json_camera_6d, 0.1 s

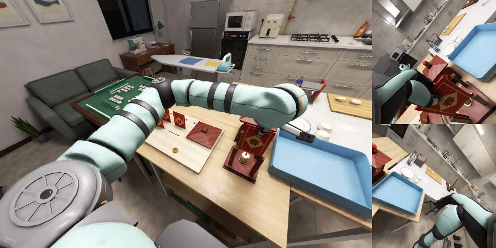R 459 102 119, 6 73 68, 83 -41 37, 81, tips 13 -10 103, 18 89 104, 3 90 105. L 252 31 426, 4 70 72, -54 62 -57, 0, tips 13 -32 105, 18 -45 106, 3 -45 105. Base. Head 33 38. Camera 610, -6 -73 -68
{"right": {"position": [0.459, 0.102, 0.119], "rotation": [-0.554, -0.545, 0.630, 0.831, -0.413, 0.374], "gripper": 0.081, "thumb": [0.013, -0.010, 0.103], "index": [0.018, 0.089, 0.104], "middle": [0.003, 0.090, 0.105]}, "left": {"position": [0.252, 0.031, 0.426], "rotation": [0.838, 0.368, -0.402, -0.544, 0.617, -0.569], "gripper": 0.000, "thumb": [0.013, -0.032, 0.105], "index": [0.018, -0.045, 0.106], "middle": [0.003, -0.045, 0.105]}, "base": [0.000, 0.000, 0.000], "head": [0.573, 0.663]}

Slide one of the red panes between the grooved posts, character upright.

{"right": {"position": [0.459, 0.102, 0.119], "rotation": [-0.554, -0.545, 0.630, 0.831, -0.412, 0.374], "gripper": 0.081, "thumb": [0.013, -0.010, 0.103], "index": [0.018, 0.089, 0.104], "middle": [0.003, 0.090, 0.105]}, "left": {"position": [0.252, 0.031, 0.427], "rotation": [0.838, 0.371, -0.400, -0.544, 0.615, -0.571], "gripper": 0.000, "thumb": [0.014, -0.040, 0.102], "index": [0.017, -0.039, 0.104], "middle": [0.004, -0.042, 0.105]}, "base": [0.000, 0.000, 0.000], "head": [0.571, 0.661]}
